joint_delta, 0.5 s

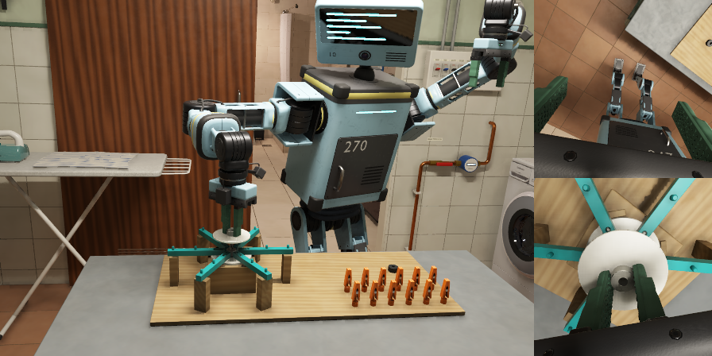R joints 86 94 -76 94 -89 86 -118, 339 -616 1015, 0 0 -100, 89 46 0, 22. L joints 143 28 -86 82 124 -115 63, 404 154 1373, 0 0 -100, 0 -100 0, 110. Torso joints 494. Base. Camera 1293 -1052 1445, -84 47 -27, 47 88 4

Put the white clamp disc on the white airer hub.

R482497486498498469500478 B500500500
